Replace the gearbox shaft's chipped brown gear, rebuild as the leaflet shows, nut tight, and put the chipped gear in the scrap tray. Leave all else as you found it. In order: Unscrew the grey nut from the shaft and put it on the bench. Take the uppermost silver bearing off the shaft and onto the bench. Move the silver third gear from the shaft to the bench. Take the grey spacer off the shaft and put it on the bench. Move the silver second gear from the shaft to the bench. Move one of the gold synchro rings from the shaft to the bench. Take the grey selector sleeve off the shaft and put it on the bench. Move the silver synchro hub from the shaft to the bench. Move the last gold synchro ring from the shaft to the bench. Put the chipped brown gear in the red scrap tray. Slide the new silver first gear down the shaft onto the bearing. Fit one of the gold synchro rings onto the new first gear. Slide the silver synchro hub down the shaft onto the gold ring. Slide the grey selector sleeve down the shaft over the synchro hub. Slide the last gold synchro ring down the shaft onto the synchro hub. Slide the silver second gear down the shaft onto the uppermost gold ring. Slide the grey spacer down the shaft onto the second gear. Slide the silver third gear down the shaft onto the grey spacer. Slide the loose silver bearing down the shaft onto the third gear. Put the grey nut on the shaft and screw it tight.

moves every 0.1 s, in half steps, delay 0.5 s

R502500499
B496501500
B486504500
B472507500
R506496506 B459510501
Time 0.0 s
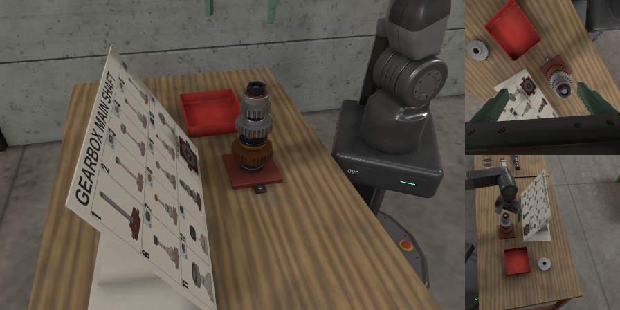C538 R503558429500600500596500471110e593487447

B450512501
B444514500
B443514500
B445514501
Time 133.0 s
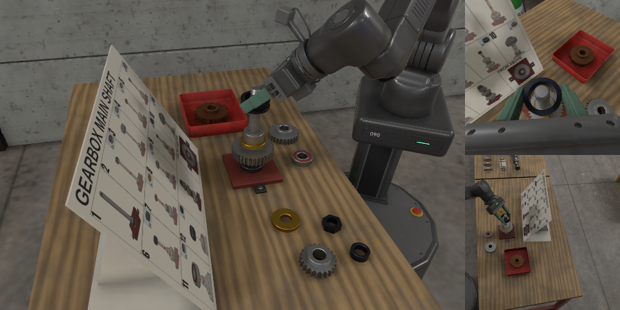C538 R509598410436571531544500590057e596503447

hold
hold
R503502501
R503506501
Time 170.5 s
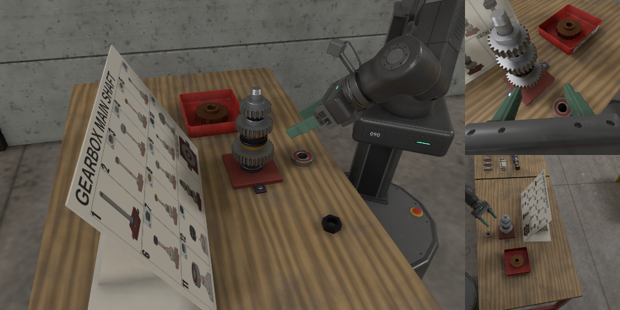C538 R536609413436570531544500590068e606500446

R504506502
hold
hold
R490518506
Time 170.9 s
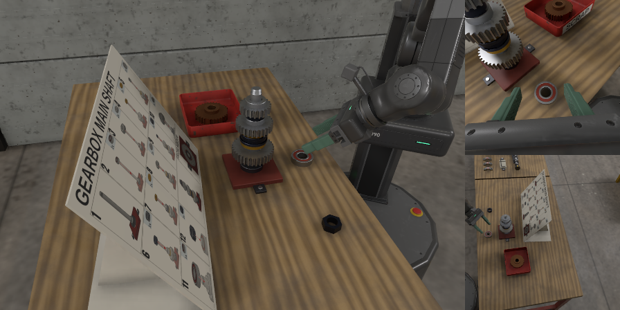C538 R544621417436570531544500590068e606503440

R480536510
R477540512
R481534512
R487524510
R493516507
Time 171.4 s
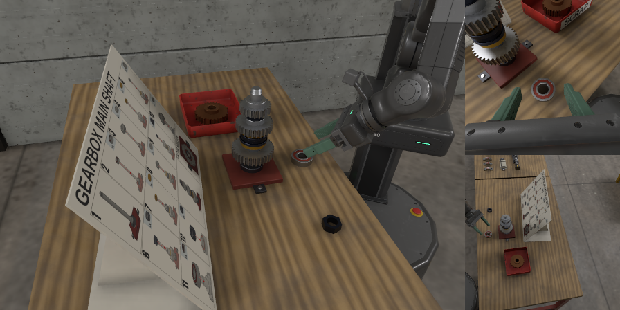C538 R544623418436571531544500590068e605504439

R498508504
hold
hold
R501498502500500500460
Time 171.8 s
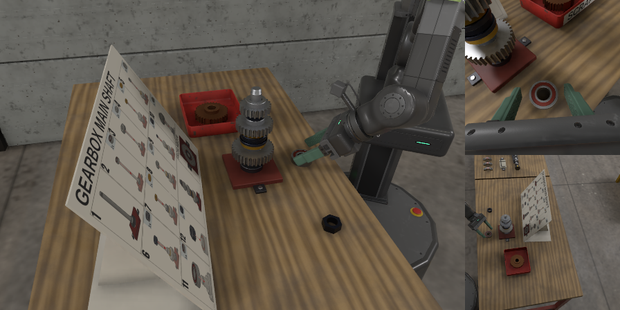C538 R539631420437571531544500590068e599509434

R501498502500500500460
R501498502500500500460
hold
R500498500498500501460
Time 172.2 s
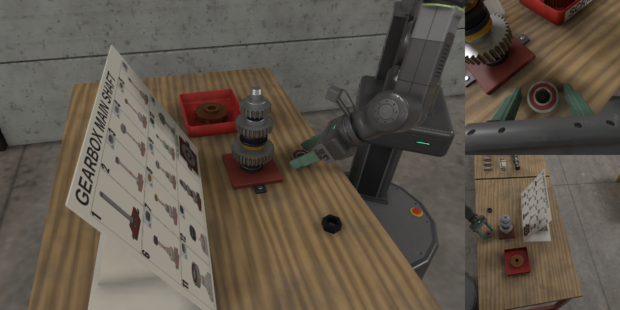C538 R538633420436571531544500590068e598510434

R500498500498500501490
R501498502500500500490
R501498502500500500490
hold
hold
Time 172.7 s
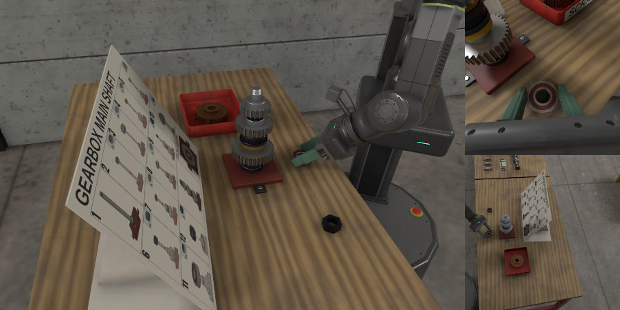C538 R538633420436571531544500590049e598509434

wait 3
R501474502
R501444502
R501420502
R497408499
R492402498
R487400498
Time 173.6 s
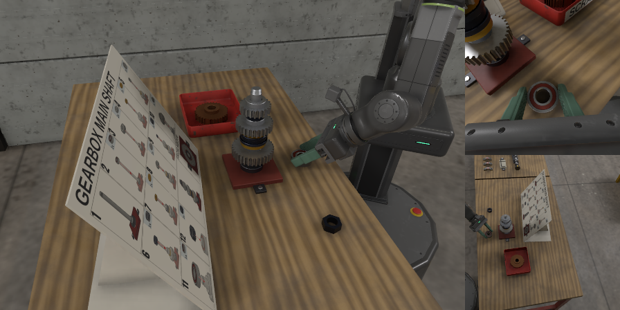C538 R538632420436571531544500590049e599508435

R483402496
R482402494
R480402494
R474406493
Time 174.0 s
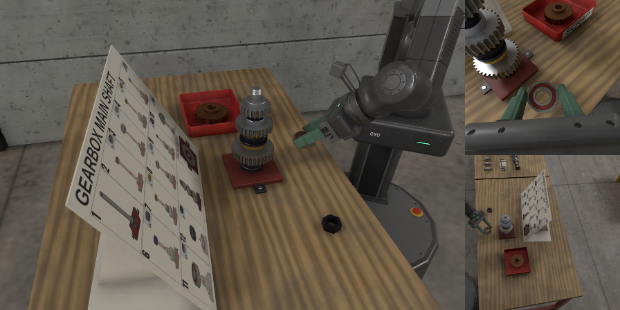C538 R538614420436571531544500590049e606499448

R456424485
R437446478
R422476473
R419500472
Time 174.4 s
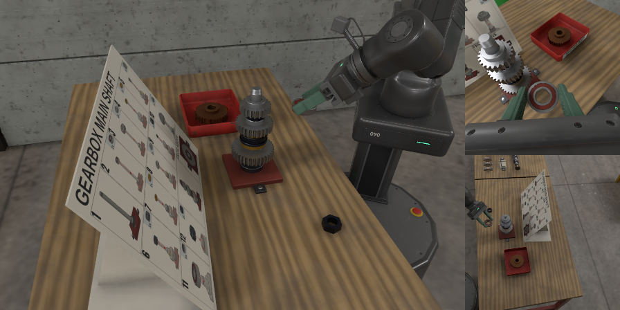C538 R534593419437571531544500590049e611493460

R434508477
R456506485
R480500494
R494498499
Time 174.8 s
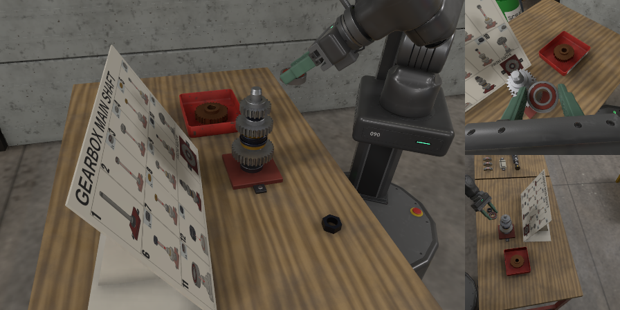C538 R523578415437571531544500590049e607494459

hold
hold
hold
hold
